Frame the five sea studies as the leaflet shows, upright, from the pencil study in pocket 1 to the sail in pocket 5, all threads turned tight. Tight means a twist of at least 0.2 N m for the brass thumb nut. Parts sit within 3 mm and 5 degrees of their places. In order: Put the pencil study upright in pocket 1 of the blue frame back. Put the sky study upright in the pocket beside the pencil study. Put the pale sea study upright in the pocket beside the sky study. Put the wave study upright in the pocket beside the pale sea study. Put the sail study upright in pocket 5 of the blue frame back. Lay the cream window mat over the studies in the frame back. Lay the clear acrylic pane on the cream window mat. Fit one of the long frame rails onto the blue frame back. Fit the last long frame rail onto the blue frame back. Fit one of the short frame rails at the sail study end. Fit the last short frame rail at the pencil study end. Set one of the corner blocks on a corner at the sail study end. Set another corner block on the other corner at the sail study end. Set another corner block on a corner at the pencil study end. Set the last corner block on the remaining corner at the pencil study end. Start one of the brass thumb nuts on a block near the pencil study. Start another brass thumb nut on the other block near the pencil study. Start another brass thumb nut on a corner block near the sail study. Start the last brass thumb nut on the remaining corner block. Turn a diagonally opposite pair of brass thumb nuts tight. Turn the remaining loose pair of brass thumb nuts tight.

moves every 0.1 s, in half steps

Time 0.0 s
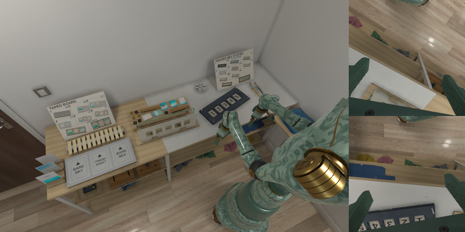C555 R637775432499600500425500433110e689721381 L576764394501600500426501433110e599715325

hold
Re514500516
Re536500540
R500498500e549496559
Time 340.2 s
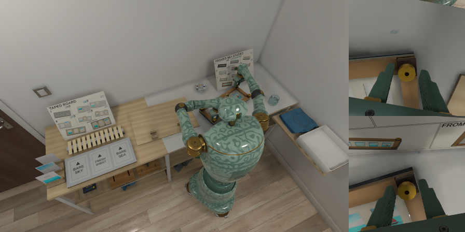C555 R646831570500600500584500555037e662785500 L583830473500600499406499467038e512772457

hold
L499502498
hold
hold
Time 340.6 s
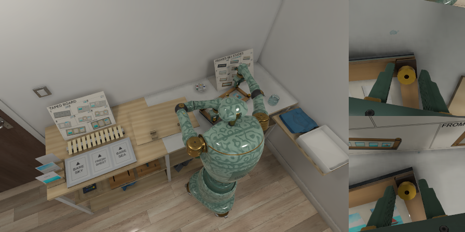C555 R646831570500600500584500555037e662785500 L583831473500600499406500467038e512772456

R501500497500500500464 L500500500500500500462
hold
hold
hold
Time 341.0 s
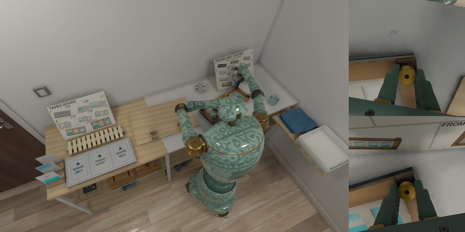C555 R646831570500600500584500555024e663785500 L583831474500600499406500467023e512773456

R499498498500508500500 L499498498500508500500
R499498498500548500500 L499498498500548500500e499522498
R499498498500590500500 L499498498499592498500
R499498498500612500500e506492500 L500498500499616498500
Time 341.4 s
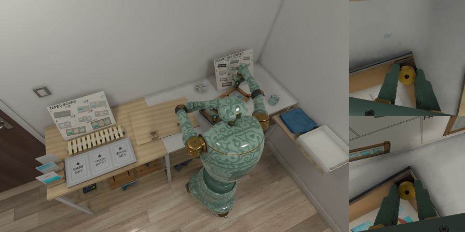C555 R646831570500600500597500524024e663785500 L583831474500600499400500500023e512777456

R499498498500616500500 L500498500500620500500
R499498498500618500500 L502498499499620498500e506546492
R499498498500618500500 L502498499499620498500
R499498498500616500500 L502498499499620498500e509546490
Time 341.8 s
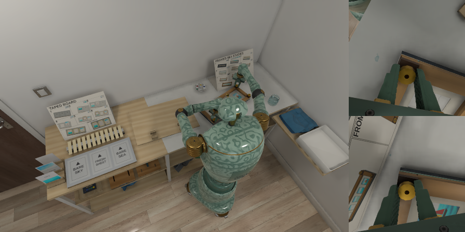C555 R646831570500600500582500443024e664783500 L582831473500600499436500577023e513785455

R499498498500616500500 L502498499499620498500
R499498498500618500500 L502498499499622498500e511546490
R499498498500618500500 L502498499499622498500
R499498498500618500500 L502498499499622498500
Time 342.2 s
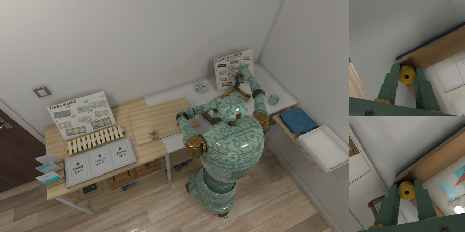C555 R646831570500600500512500401024e664783500 L582832474500600499517501598023e515794453

R499498498500618500500 L502498499499622498500e507514495
R500498500500616500500 L502498499499620498500
R500498500500616500500 L501498497500620500500e502504499
R500498500500618500500 L501498497500620500500e498496501
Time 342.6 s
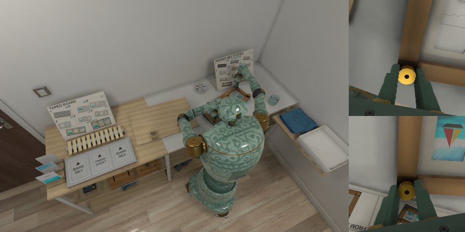C555 R646831570500600500433500426024e664782500 L582832474500600500587500549023e516797452

R500498500500618500500 L501498497500620500500e497492503
R500498500500618500500 L501498497498620501500e499494503
R500498500502616499500 L501498497498620501500e499496503
R500498500502618499500 L501498497500622500500e502502499
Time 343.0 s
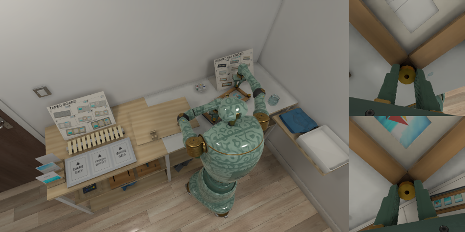C555 R646831570500600500400500501024e665781500 L583832474500600500594500465023e516796452

R500498500502618499500 L501498497500620500500e501504497
R500498500502616499500 L499498498498620501500e500500500
R500498500502618499500e504488501 L499498498498622501500e498496501
R500496500500618500500 L499498498500620500500
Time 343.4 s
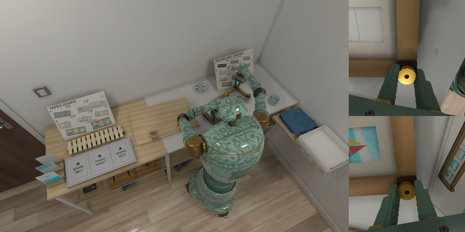C555 R646831570500600500428500569024e666780500 L583832474500600500543500410023e516797452

R500496500500616500500 L499498498500612500500
R500496500502618499500 L499498498498572501500
R500496500502610499500 L500498500500528500500
R500496500502570499500
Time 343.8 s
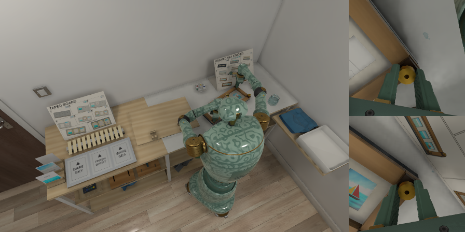C555 R646831570500600500513500599024e666778501 L583832473500600500480500402023e518800450

R500496500502526499500
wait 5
R500494500
hold
hold
R500494500500500500510 L500498500500498500510
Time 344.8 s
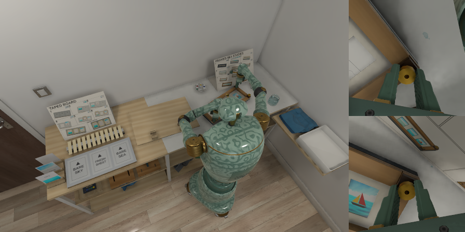C555 R646831570500600500525500597024e666778500 L583832473500600500479500402023e518800450

hold
hold
L499498498500500500500
R501500497500474500500 L499498498500476500500
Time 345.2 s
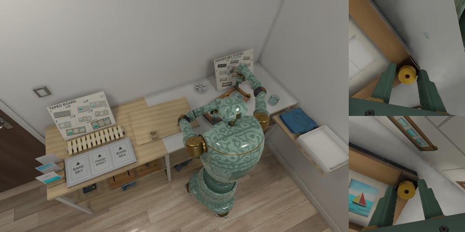C555 R646830571500600500525500597034e665778501 L583831474500600500480500402033e518800451

R501498497500430500500 L499498498500430500500
R499498498500396500500 L499500498500396500500e487466511
R500500500500386500500 L499500498500386500500
R499500498500384500500 L501498497500384500500
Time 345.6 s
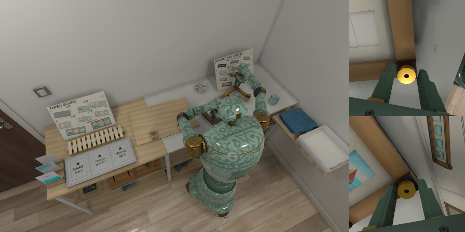C555 R646830570500600500462500592034e665779500 L583832473500600499542500409033e515793453

R499498498500384500500 L502498499500384500500e489462510
R502498499500386500500 L500498500500386500500
R500500500500384500500 L499498498500384500500
R499498498500384500500 L499498498500384500500e492460507
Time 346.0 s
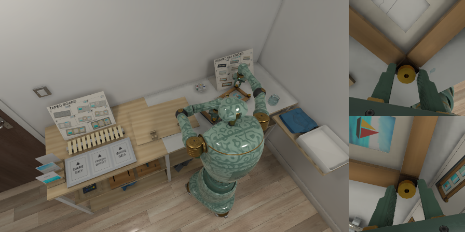C555 R646830570500600500409500542034e665780500 L583832474500600499592500462033e513784455

R499498498500384500500 L499498498500384500500
R502498499500384500500 L499498498500384500500
R500498500499384498500 L499498498500384500500e498460505
R499498498499384498500 L502498499500384500500
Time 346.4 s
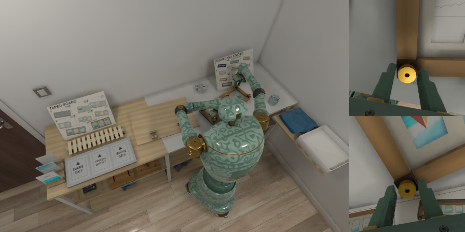C555 R646830571500600500413500451034e664781500 L583832473500600499585500553033e512776456

R499500498500382500500 L501498497501384502500
R499500498500382500500e502500499 L499498498501382502500
R500498500500384500500 L499498498500384500500
R500496500500384500500 L499498498500384500500e504464501
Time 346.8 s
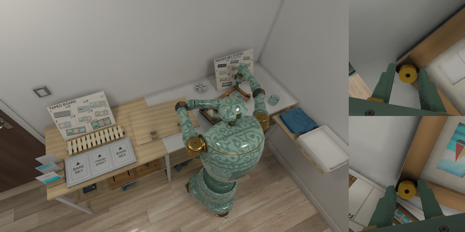C555 R646830570500600500479500402034e664782500 L583831473500600500516500599033e512766457

R499498498500384500500 L499498498500386500500
R502500499500384500500 L502498499500386500500
R502498499500386500500 L501498497500386500500
R499498498500384500500 L499500498500384500500
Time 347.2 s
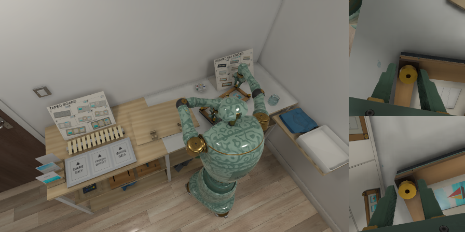C555 R646830570500600500560500420034e663783500 L583831473500600500437500578033e514758457

R499498498502384499500 L499500498500384500500
R500500500500382500500 L499498498500382500500
R502498499500384500500 L501498497500384500500
R500498500500384500500 L501498497500384500500
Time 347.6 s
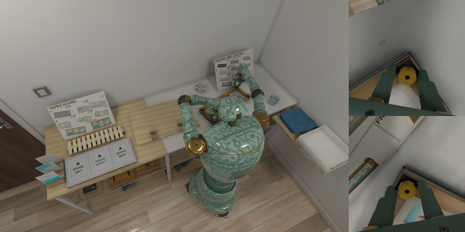C555 R646830570500600500600500491034e663784500 L583831473500600500400500505033e518748455

R499498498500384500500 L499498498499384503500
R499500498500410500467 L500498500500410500467
R500500500500454500500 L500498500500454500500
hold
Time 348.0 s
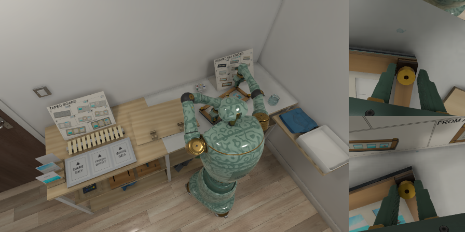C555 R646830570500600500586500551024e662785500 L583831473500600499416500445033e522741454

R500498500
hold
hold
hold
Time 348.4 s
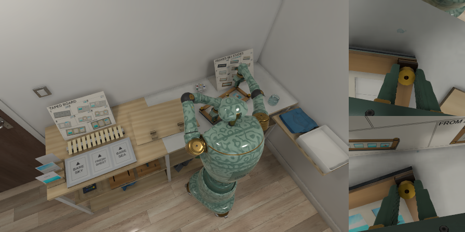C555 R646830570500600500586500551024e662785500 L583831474500600499416500445023e522741454

hold
R500498500500526500500 L499500498500528500500
R500498500502572499500 L499500498500574500500
R500498500502606499500e509492501 L500500500500610500500
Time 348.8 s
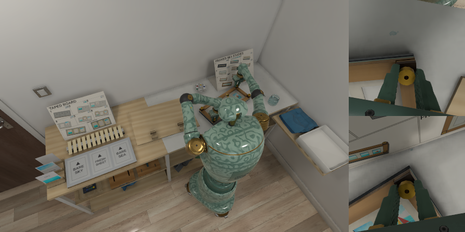C555 R646830570500600500595500531024e662784500 L583831473500600499406500467023e520744455

R500498500502616499500 L500500500499620498500
R500498500502618499500 L503500501499622498500
R500498500500618500500 L503500501499624498500
R500498500500618500500 L504500501499624496500
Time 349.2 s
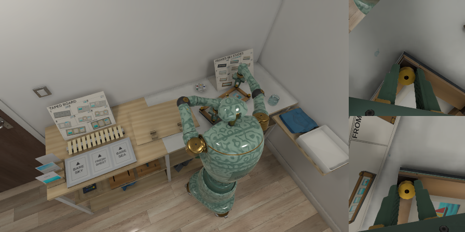C555 R646831570500600500586500449024e663783500 L582831473499600500414499551023e516753456

R500498500502618499500 L504498501499624496500
R500498500502618499500 L506498500499624496500
R500498500502618499500 L506498500499622498500e490556501
R500498500503618501500 L506498498499624498500
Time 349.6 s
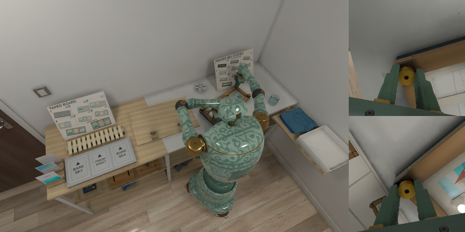C555 R646831570501600500518500402024e664783500 L582831474499600500487500599023e513764457

R500498500503616501500 L504498499499624496500
R500498500503618501500 L506498498497624497500
R500498500502616499500 L505498496497622499500
R500498500502618499500e504490501 L503498497499624498500
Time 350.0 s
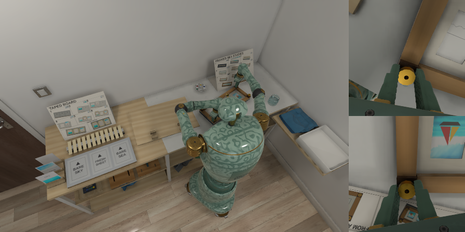C555 R646831570500600500430500428024e664782500 L582831474500600500576500565023e512773456

R500498500502618499500 L502498495497624499500
R500498500502620499500 L502498495497626499500e502550493
R500498500502616499500 L500498494497624499500
R500498500502616499500 L500498494497624499500
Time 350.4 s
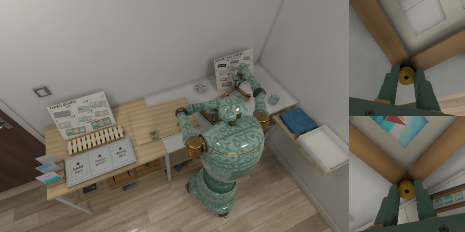C555 R646831570500600500400500505024e665780500 L583831474500600500598500481023e513783455

R500498500502618499500 L498498494498624501500e507546491
R502498499502618499500 L498498494498624501500
R502496499502618499500 L498498494498624501500
R502496499502618499500 L496498495498624501500
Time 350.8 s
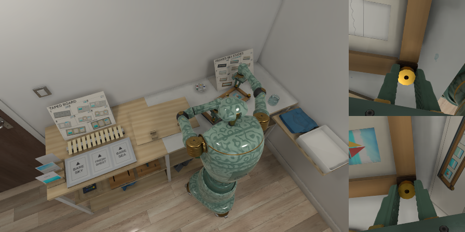C555 R646831570500600500438500579024e666780500 L583831474500600500546500411023e515792453

R500496500502618499500 L496498495498624501500e514542486
R500496500501618497500 L497498497498624501500
R500496500501618497500 L499498496498624501500
R500496500502592499500 L499498498500596500500
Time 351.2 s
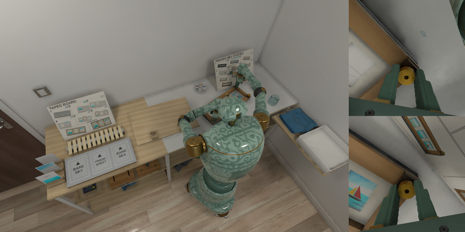C555 R646831570500600500509500600024e666779500 L583831473500600500470500405023e518800450

R500496500502546499500 L500498500500548500500
R500496500502514499500 L500498500500514500500
hold
hold
R500496500500500500510 L500498500500500500510
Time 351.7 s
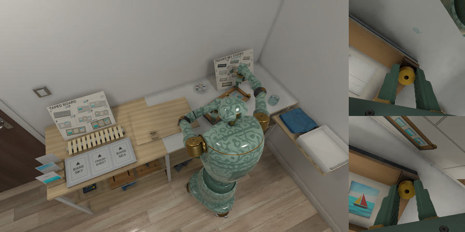C555 R646831570500600500529500596024e666778500 L583831473500600499450500413023e519802450

hold
hold
L500500500500498500500
R502500499502474499500 L500500500500474500500e499498503
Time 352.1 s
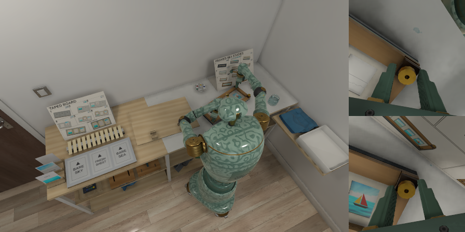C555 R646830570500600500529500596034e665778501 L583831474500600499450500413033e519802450

R502500499500430500500e503498497 L501498497500430500500
R499500498500396500500 L501498497500396500500
R499496498500384500500 L499498498500384500500e483462512
R501498497500384500500 L499500498500384500500
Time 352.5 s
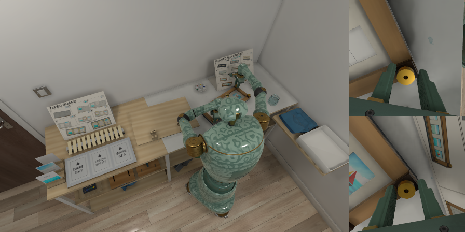C555 R646830570500600500476500597034e666779500 L583831473500600499502499400033e516796452

R500500500500384500500 L499498498500384500500
R500500500500384500500 L499498498500384500500e486462509
R499498498499382498500 L499498498500382500500
R499498498499384498500 L501498497500386500500
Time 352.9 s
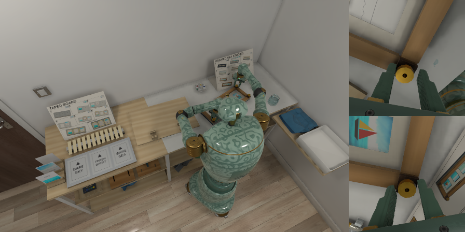C555 R646831571500600501411500546034e665780500 L583832473500600499576500435033e513788454

R499498498500384500500 L500498500500384500500e492462507
R502498499500384500500 L500498500500384500500
R502498499500384500500 L499498498500384500500
R499498498500384500500 L499498498501384502500
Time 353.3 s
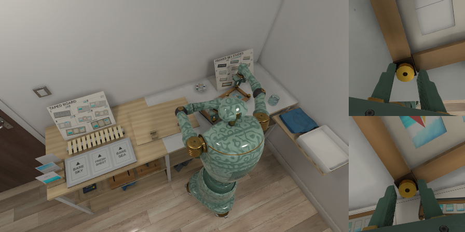C555 R646830570500600501407500464034e665781500 L583831474500600499599500514033e512779456

R499500498499384498500 L501500497500384500500e499462504
R500500500499384498500 L501498497500386500500
R500498500500384500500 L499498498500386500500
R499498498500384500500 L499498498500384500500
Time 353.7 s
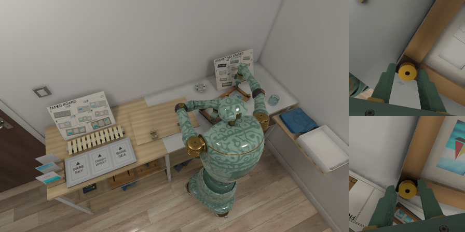C555 R646831570500600500475500403034e664782500 L583831474500600500547500588033e512770457

R501498497500384500500 L501498497500384500500e505462502
R499498498500384500500 L501498497500384500500
R500498500500384500500e500498500 L499500498500382500500
R500498500500382500500 L499498498499382503500
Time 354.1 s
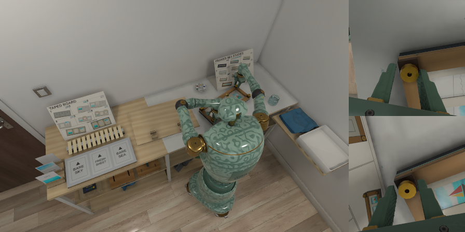C555 R646830570500600500555500417034e664783500 L583832474500600500465500594033e513761457

R500498500500382500500 L501498497498384501500
R499500498500384500500 L502498499500384500500
R502500499502386499500 L499498498500384500500
R502498499500384500500 L499498496501384502500e515460495
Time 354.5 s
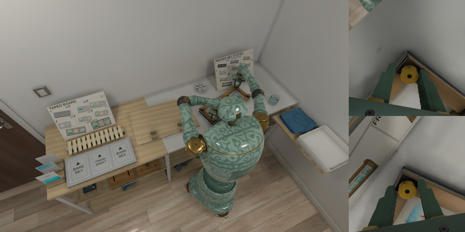C555 R646831570500600500599500487034e663784500 L583831474500600499406500535033e517751456

R499498498500384500500 L501498497501386502500
R497498499500408500467 L500500500500410500467
R500498500500454500500 L500498500500454500500
R500498500500488500500
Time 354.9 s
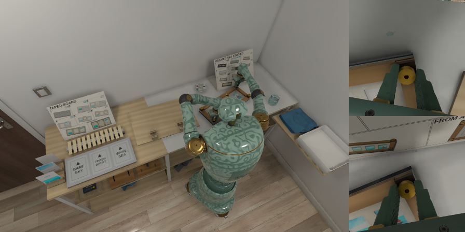C555 R646830570500600500588500547024e663784500 L582831474500600499403500474025e519745455

L503498497
R500498500500526500500 L503498497500526500500
R500498500502570499500 L503498497499572498500
R500498500502604499500 L503498497499606498500
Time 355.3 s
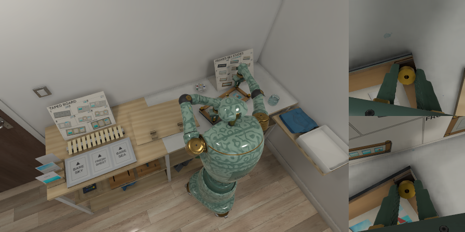C555 R646830570500600500596500528024e663784500 L582831474499600500400499495025e518747455

R500498500502618499500 L504498499499620498500
R500498500502620499500 L504498499499622498500
R500498500502618499500e506490500 L504498499499620496500
R500498500503618501500 L506498498499620496500
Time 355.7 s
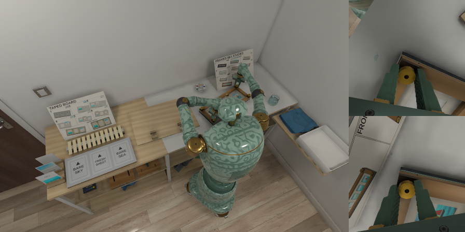C555 R646830570501600500585500447024e663783500 L582832474499600500430500572025e514757456

R500498500503620501500 L504498499499620498500
R500498500503618501500 L504498499499620498500
R500498500500616500500 L504498499499620498500
R500498500502618499500 L504498499499620498500
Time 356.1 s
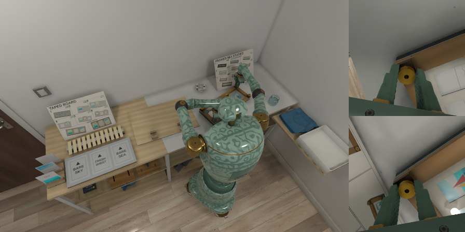C555 R646831570500600500517500401024e664782500 L582832474499600500508500600025e513766457

R500498500502618499500 L504498499499622498500e495552498
R500498500503618501500 L503498497499620498500
R500498500503618501500 L501498497497620499500
R500498500502618499500 L501498497497620499500
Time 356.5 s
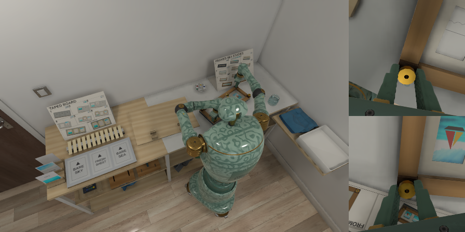C555 R646831570500600500437500422024e664782500 L583832474500600500580500560025e512775456

R500498500502618499500 L501498496499622498500e502548493
R500498500502618499500 L501498496499622498500
R500498500502618499500 L499498496499620498500
R502498499502618499500 L499498496498618501500e506544492
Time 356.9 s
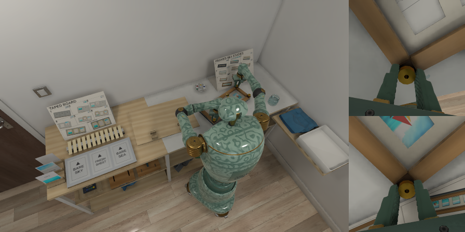C555 R646831570500600500400500495024e665781500 L583832474500600500598500479025e513784455

R502498499502618499500 L497498497498620501500
R500498500502618499500e506488500 L497498497500622500500
R500498500502618499500 L497498497500622500500
R500498500502618499500 L497498499500620500500e513542489
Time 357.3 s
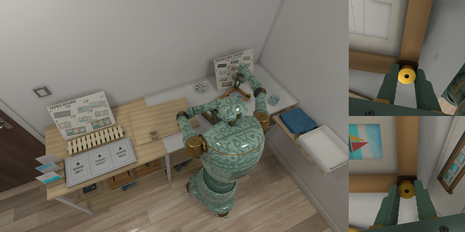C555 R646831570500600500430500571024e665779500 L583832474500600500548500412025e515793453

R500498500502618499500 L497498499498620501500
R500498500500616500500 L497498499498620501500
R500496500500618500500 L498498501500620500500e518540485
R500496500502592499500 L498498501500592500500
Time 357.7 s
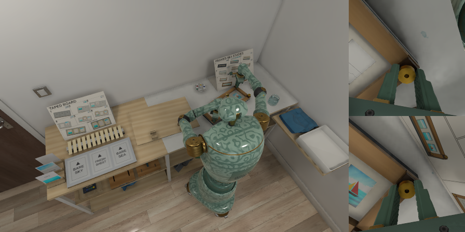C555 R646831570500600500508500600024e666778501 L583832473500600499464499407024e518801450

R500496500502546499500 L500498500500544500500
L500498500500512500500
hold
hold
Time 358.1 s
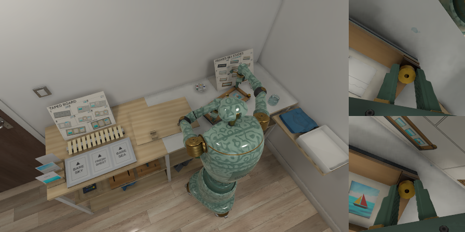C555 R646831570500600500528500596024e666778501 L583832473500600499446499416024e519803450

R500496500500498500510 L500498500502500499510
L500498500502500499509
hold
hold
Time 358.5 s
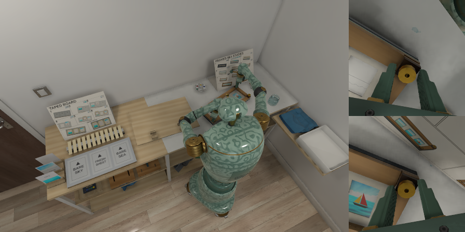C555 R646830570500600500528500596034e666778501 L583831473500600500446500416033e519803449

R501500497502476499500 L500500500498474501500
R501500497502430499500 L499500498498430501500
R502500499500394500500 L499498498500396500500e485468512
R500498500499382498500 L499498498502384499500
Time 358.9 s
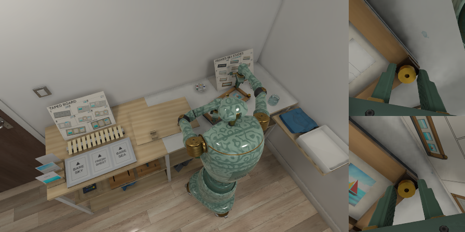C555 R646830570500600501485499599034e666779500 L583831474500600499485499401033e517799451

R499498498500382500500 L501498497500382500500
R499498498500382500500 L499498498500384500500e487462511
R502500499500382500500 L500498500500384500500
R499500498499382498500 L501498497500384500500
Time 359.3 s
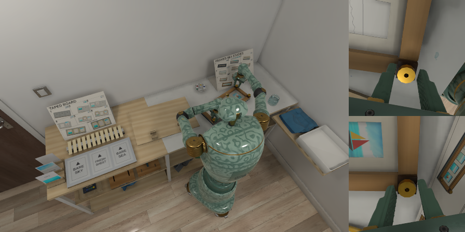C555 R646830570500600501422499562034e666780500 L583831473500600499556500417033e514791453

R499498498499382498500 L499498498500384500500e491460510
R500498500500382500500 L499498498500384500500
R500498500500382500500 L499498498500384500500
R499498498500382500500 L499498498500384500500e496460506
